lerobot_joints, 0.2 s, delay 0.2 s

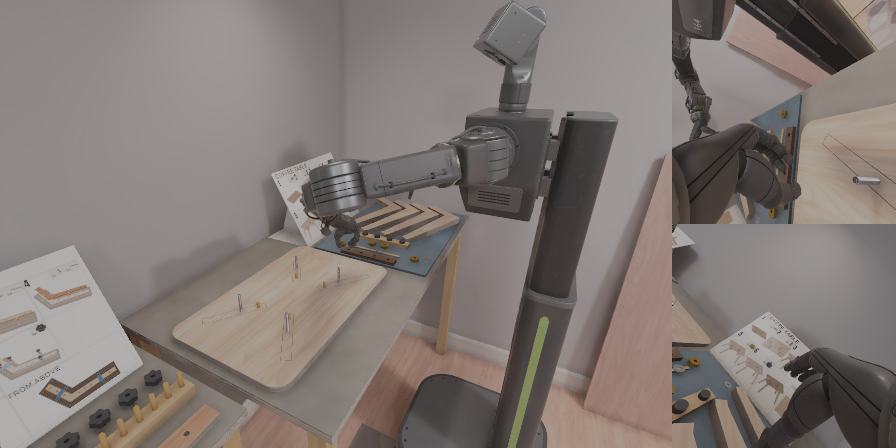R joints 84 94 -121 140 -24 -33 97, 419 -282 189, 49 15 -86, 82 25 52, 81, tips 13 -10 103, 18 89 104, 3 90 105, -11 90 102, -24 88 86. L joints 82 53 -106 104 124 -50 -108, 431 112 125, 26 -23 -94, 66 75 0, 20, tips 12 -23 105, 20 -56 105, 5 -56 105, -8 -34 56, -18 -33 50. Torso joints 755. Base. Camera -43 958 605, 47 -79 -39, -86 -51 -1
{"right_j1.pos": 84.5, "right_j2.pos": 93.6, "right_j3.pos": -121.0, "right_j4.pos": 140.1, "right_j5.pos": -23.7, "right_j6.pos": -33.1, "right_j7.pos": 97.3, "right_grip.pos": 100, "right_thumb_x.pos": 12.5, "right_thumb_y.pos": -10.4, "right_thumb_z.pos": 103.3, "right_index_x.pos": 17.7, "right_index_y.pos": 89.0, "right_index_z.pos": 104.3, "right_middle_x.pos": 3.3, "right_middle_y.pos": 89.7, "right_middle_z.pos": 105.3, "right_ring_x.pos": -10.5, "right_ring_y.pos": 90.0, "right_ring_z.pos": 102.2, "right_little_x.pos": -23.7, "right_little_y.pos": 87.9, "right_little_z.pos": 85.7, "left_j1.pos": 81.9, "left_j2.pos": 53.0, "left_j3.pos": -106.3, "left_j4.pos": 104.0, "left_j5.pos": 123.8, "left_j6.pos": -49.9, "left_j7.pos": -108.4, "left_grip.pos": 25, "left_thumb_x.pos": 12.1, "left_thumb_y.pos": -22.9, "left_thumb_z.pos": 104.7, "left_index_x.pos": 20.0, "left_index_y.pos": -55.8, "left_index_z.pos": 105.3, "left_middle_x.pos": 5.5, "left_middle_y.pos": -55.7, "left_middle_z.pos": 105.4, "left_ring_x.pos": -8.4, "left_ring_y.pos": -33.5, "left_ring_z.pos": 55.8, "left_little_x.pos": -18.3, "left_little_y.pos": -33.1, "left_little_z.pos": 50.2, "t1.pos": 754.9, "forward.pos": 0.0, "left.pos": 0.0, "turn_left.pos": 0.0}

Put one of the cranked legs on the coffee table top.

{"right_j1.pos": 84.5, "right_j2.pos": 93.6, "right_j3.pos": -121.0, "right_j4.pos": 140.2, "right_j5.pos": -23.7, "right_j6.pos": -33.1, "right_j7.pos": 97.4, "right_grip.pos": 100, "right_thumb_x.pos": 12.5, "right_thumb_y.pos": -10.3, "right_thumb_z.pos": 103.3, "right_index_x.pos": 17.8, "right_index_y.pos": 89.0, "right_index_z.pos": 104.3, "right_middle_x.pos": 3.3, "right_middle_y.pos": 89.6, "right_middle_z.pos": 105.3, "right_ring_x.pos": -10.6, "right_ring_y.pos": 89.9, "right_ring_z.pos": 102.2, "right_little_x.pos": -23.7, "right_little_y.pos": 87.8, "right_little_z.pos": 85.8, "left_j1.pos": 81.9, "left_j2.pos": 52.9, "left_j3.pos": -106.3, "left_j4.pos": 104.0, "left_j5.pos": 123.8, "left_j6.pos": -49.9, "left_j7.pos": -108.3, "left_grip.pos": 92, "left_thumb_x.pos": 12.6, "left_thumb_y.pos": 7.7, "left_thumb_z.pos": 103.9, "left_index_x.pos": 18.1, "left_index_y.pos": -85.7, "left_index_z.pos": 105.0, "left_middle_x.pos": 4.0, "left_middle_y.pos": -84.1, "left_middle_z.pos": 106.1, "left_ring_x.pos": -10.3, "left_ring_y.pos": -62.5, "left_ring_z.pos": 98.7, "left_little_x.pos": -19.6, "left_little_y.pos": -47.7, "left_little_z.pos": 84.0, "t1.pos": 754.9, "forward.pos": 0.0, "left.pos": 0.0, "turn_left.pos": 0.0}
